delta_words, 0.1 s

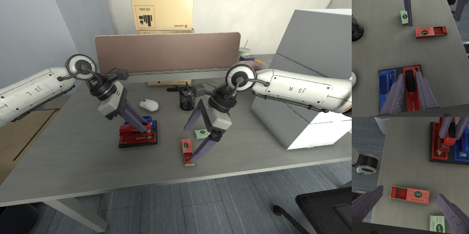R 50 384 306, -40 91 -3, -7 1 100, 125. L -125 370 372, 47 88 6, 13 0 -99, 26. Base. Head -5 41. Camera 450, 0 66 75, 100 0 0

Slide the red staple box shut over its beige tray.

R down 2 tipaway 0 open 1 L down 2 near 1 close 2 B500500500
